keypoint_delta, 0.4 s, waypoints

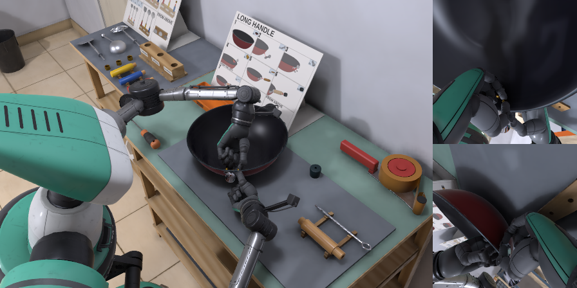R -9 868 806, -39 -28 88, 11 93 34, 0, tips 19 36 107, 20 55 109, 6 45 63, -10 43 56, -22 42 51. L -9 866 807, -3 38 -93, 48 -81 -35, 0, tips 18 -36 106, 19 -55 108, 7 -44 70, -9 -40 62, -21 -39 55. Base. Camera 952, -5 68 73, 100 8 0

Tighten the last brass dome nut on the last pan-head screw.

R499499500499497499500505502t502508495i501492495m500499502r500500500l500500500 L501502500483499500514503501t500495498i501505498m500500496r500500497l500499497 B500500500
